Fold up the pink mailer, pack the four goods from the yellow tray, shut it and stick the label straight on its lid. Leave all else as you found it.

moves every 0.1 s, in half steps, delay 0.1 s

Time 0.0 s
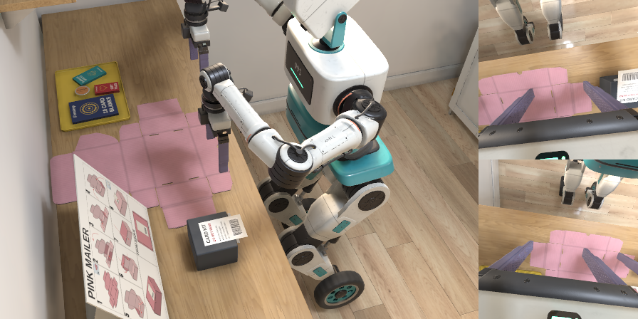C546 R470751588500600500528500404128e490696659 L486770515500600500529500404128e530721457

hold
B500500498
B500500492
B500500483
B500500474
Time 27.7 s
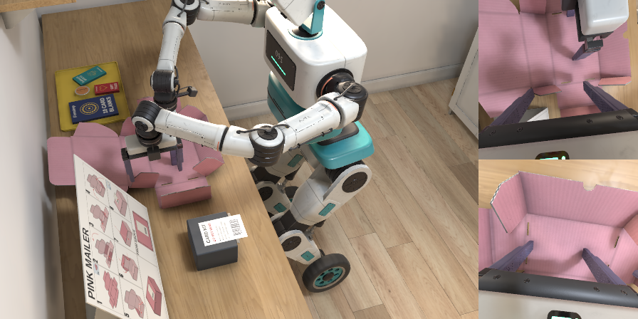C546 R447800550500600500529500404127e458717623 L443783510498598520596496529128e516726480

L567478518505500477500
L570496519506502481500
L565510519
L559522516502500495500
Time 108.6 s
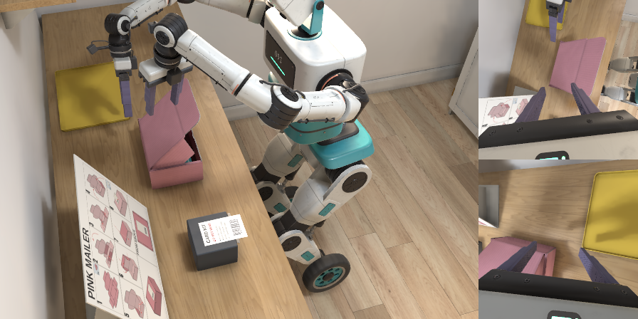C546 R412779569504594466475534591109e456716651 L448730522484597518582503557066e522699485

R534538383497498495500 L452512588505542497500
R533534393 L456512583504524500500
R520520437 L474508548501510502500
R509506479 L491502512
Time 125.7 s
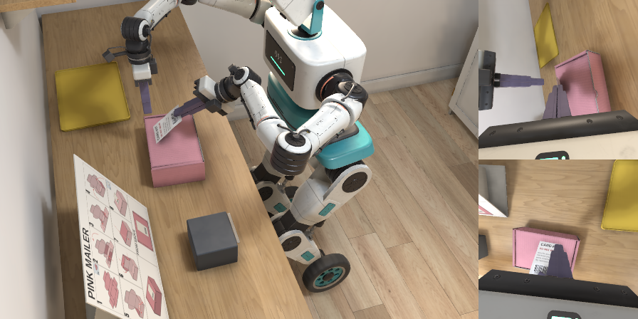C546 R433763553503599490478511597000e461702628 L455764550423561518563576514000e531721467

L513532502e502514495
L513528502e502512495
L512528500e498516501
L510526501500500500500e499518498
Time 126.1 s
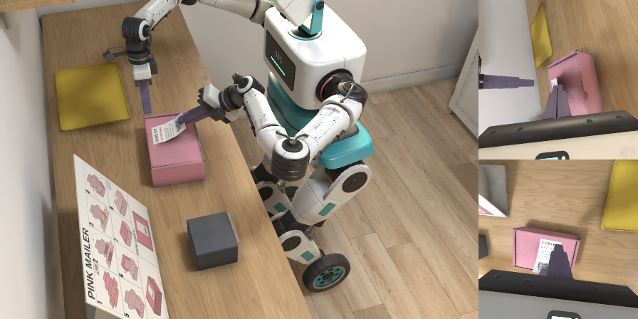C546 R433763553503599489478511597000e461702628 L457772550423561518563576513000e531725466

L506524503e496516502
L504520503e499512498
L503510501
L503504501
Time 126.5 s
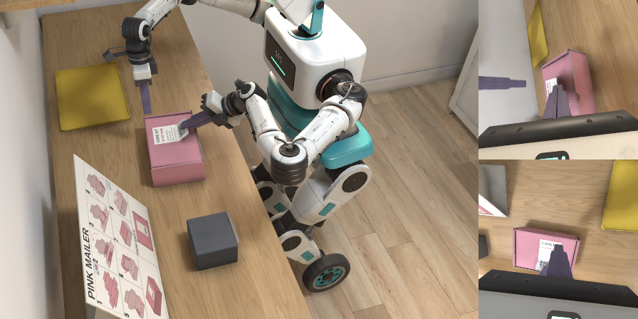C546 R433764553503599490478511597000e461702628 L459777551422560518563577514000e531729466

hold
hold
hold
R510522490 L500500500
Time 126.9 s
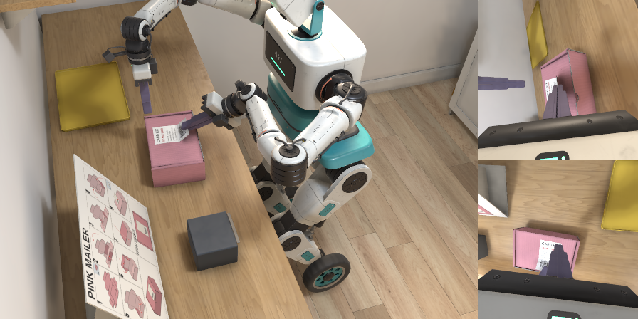C546 R433763553503599489478511597000e462702628 L459777551422560518563577513000e531729466

R523544479
R525552475
R526550477
R524548478
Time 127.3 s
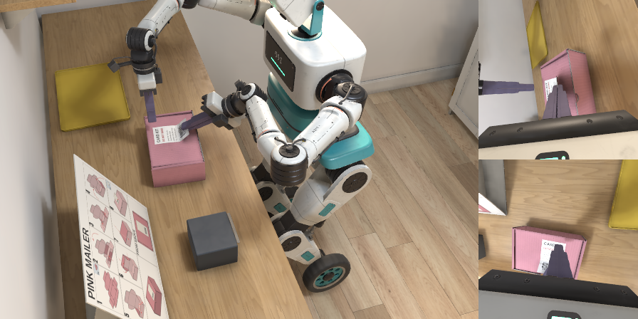C546 R436771549503599490478511597000e461705627 L459777551423561518563576513000e531729466

R519546481e498510488
R510540490
R505530497
R501516502
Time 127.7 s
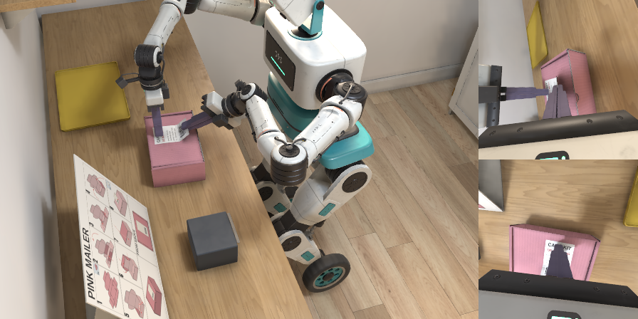C546 R440781545503599490478511597000e460708624 L459777551422560518563577513000e531729466

R503514501
R508500502502500499500
R519488506
R542488509
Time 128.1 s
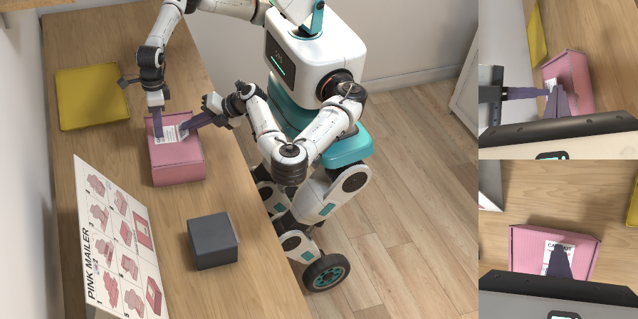C546 R441781545502599489478511597000e460707624 L459778551423561518563576513000e531729466

R552496512
R539514508
R513524502
R500520500
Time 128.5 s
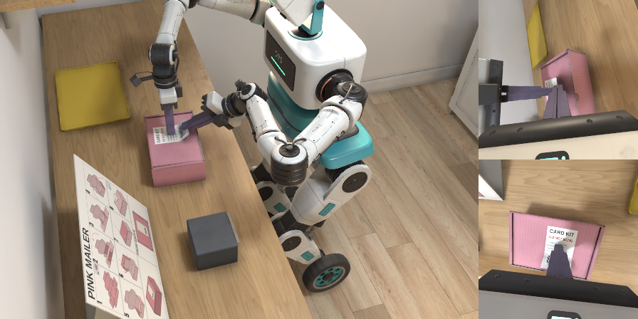C546 R450781547502599490478511597000e460705628 L459777551423561518563577513000e531729466

L498498501500500500510
L497496499500500500508
L495492498501500502514
L495492498
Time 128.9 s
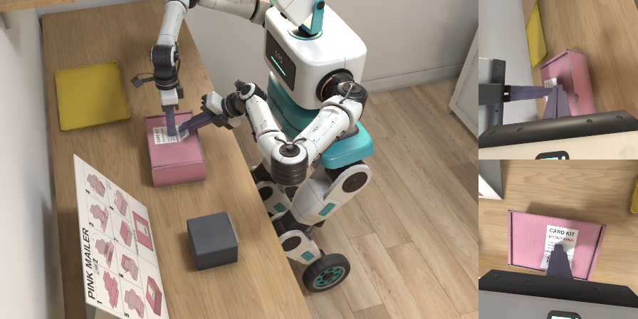C546 R450781547502599489478511597000e460705628 L459777551423561518563576513003e531729466

R498512501 L499492498
R496494500 L519480494
R493476499 L539468483498498496511
R500468500 L542468461493494488500
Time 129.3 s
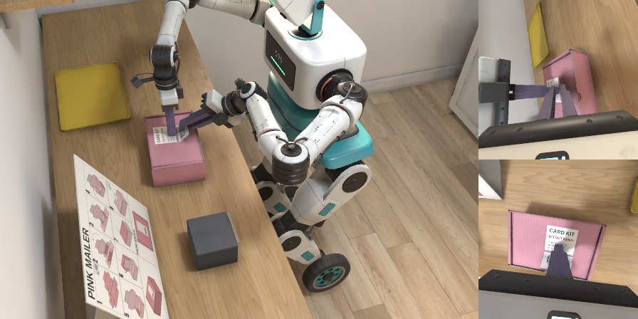C546 R450781547502599490478510597000e460705628 L460775550422560519563577514014e532728465

R515474503 L538478436488488474517
R525486504 L531488415486484462500
R531496506 L529492402483480457516e535450492
R532500508 L530490400481480453500e522454502
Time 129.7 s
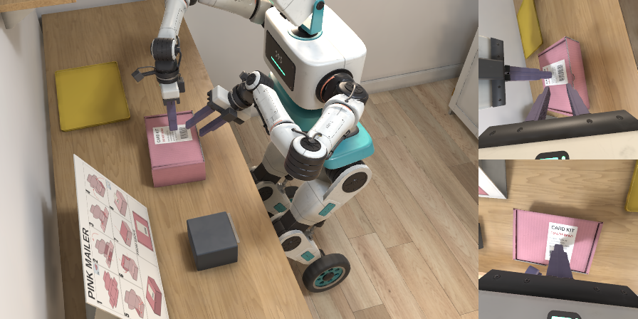C546 R452776548502599490478510597000e461702629 L468769537433574508574566514042e541719462

R532504508 L528490405484480454500e512466505
R521516505 L518494438490486469500
R510528501 L508498473495494487500
R505536502 L502500492
